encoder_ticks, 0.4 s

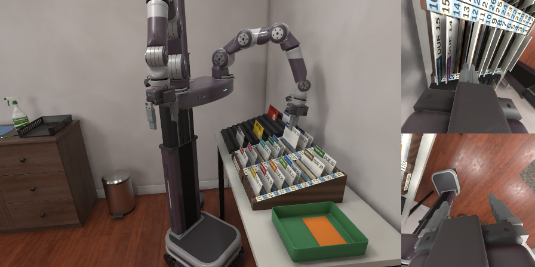R joints 55 0 27 124 0 28 -55, 215 -406 394, 0 0 -100, 0 -100 0, 94. L joints 12 54 18 87 11 31 -69, 444 250 209, -13 -13 -98, -71 -68 18, 2. Torso joints 953. Base. Camera 862 -951 671, -61 70 -37, 77 64 -5
2671,2053,2358,3460,2050,2367,1424,94,2189,2659,2249,3039,2172,2399,1267,2,953,0,0,2048

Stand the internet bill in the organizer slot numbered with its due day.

2670,2053,2358,3460,2050,2367,1425,94,2189,2666,2251,3036,2175,2393,1264,0,953,0,0,2048
